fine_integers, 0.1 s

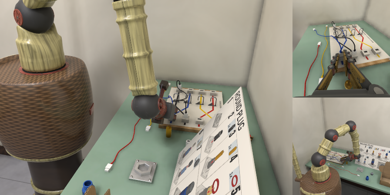R 526 -67 56, 30 78 -54, 94 -35 1, 15. Camera 468 -887 531, -4 89 -45, 100 4 0
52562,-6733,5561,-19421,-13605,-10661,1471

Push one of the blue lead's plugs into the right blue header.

52600,-6610,5315,-19499,-13587,-10596,0
